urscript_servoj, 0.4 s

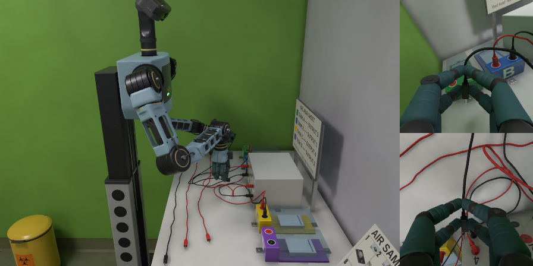R joints 19 20 -58 107 25 -99 -10, 338 -50 120, 3 -1 -100, 34 94 0, 0, tips 19 -11 129, 19 -2 129, -19 7 130, -19 -15 130. L joints -27 -3 36 97 99 -44 -28, 400 388 138, 96 -13 -26, -22 -92 -33, 0, tips 19 2 130, 19 -7 131, -19 -12 130, -19 10 131. Torso joints 856. Base. Camera 323 -1250 763, -6 94 -34, 100 5 -2
servoj([0.3348, 0.3522, -1.0194, 1.8640, 0.4377, -1.7212, -0.1671]) # right
rq_move(255) # right
set_thumb([0.019, -0.011, 0.129]) # right
set_index([0.019, -0.002, 0.129]) # right
set_middle([-0.019, 0.007, 0.130]) # right
set_ring([-0.019, -0.015, 0.130]) # right
servoj([-0.4655, -0.0462, 0.6201, 1.6852, 1.7258, -0.7606, -0.4923]) # left
rq_move(255) # left
set_thumb([0.019, 0.002, 0.130]) # left
set_index([0.019, -0.007, 0.131]) # left
set_middle([-0.019, -0.012, 0.130]) # left
set_ring([-0.019, 0.010, 0.131]) # left
set_torso([0.856])
set_base([0.000, 0.000, 0.0000])

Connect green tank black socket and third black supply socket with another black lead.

servoj([0.4839, 0.1808, -1.0922, 1.4701, 0.4872, -1.5367, -0.4643]) # right
rq_move(254) # right
set_thumb([0.019, 0.018, 0.110]) # right
set_index([0.019, -0.038, 0.091]) # right
set_middle([-0.019, -0.034, 0.092]) # right
set_ring([-0.019, 0.028, 0.096]) # right
servoj([-0.2410, -0.1392, 0.6694, 1.4698, 1.9127, -0.7622, -0.5590]) # left
set_thumb([0.019, -0.028, 0.106]) # left
set_index([0.019, 0.037, 0.090]) # left
set_middle([-0.019, 0.032, 0.093]) # left
set_ring([-0.019, -0.035, 0.092]) # left
